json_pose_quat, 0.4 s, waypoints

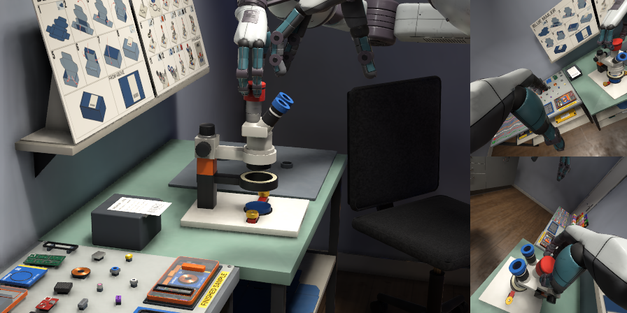R 759 77 309, 0 0 -100, 0 100 0, 41, tips 21 25 153, 35 86 155, 8 85 154. L 567 445 426, 0 0 -100, -100 0 0, 119, tips 22 14 152, 30 -130 154, 6 -130 154. Base. Camera 435 1716 662, 21 -93 -30, -98 -22 1
{"right": {"position": [0.759, 0.077, 0.309], "rotation": [0.002, -0.002, -1.000, 0.000], "gripper": 0.041, "thumb": [0.021, 0.025, 0.153], "index": [0.035, 0.086, 0.155], "middle": [0.008, 0.085, 0.154]}, "left": {"position": [0.567, 0.445, 0.426], "rotation": [0.000, 0.707, -0.708, 0.001], "gripper": 0.119, "thumb": [0.022, 0.014, 0.152], "index": [0.030, -0.130, 0.154], "middle": [0.006, -0.130, 0.154]}, "base": [0.000, 0.000, 0.000]}

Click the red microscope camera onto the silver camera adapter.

{"right": {"position": [0.749, 0.067, 0.349], "rotation": [0.002, -0.006, -1.000, 0.001], "gripper": 0.059, "thumb": [0.021, 0.017, 0.153], "index": [0.034, 0.098, 0.154], "middle": [0.008, 0.097, 0.154]}}
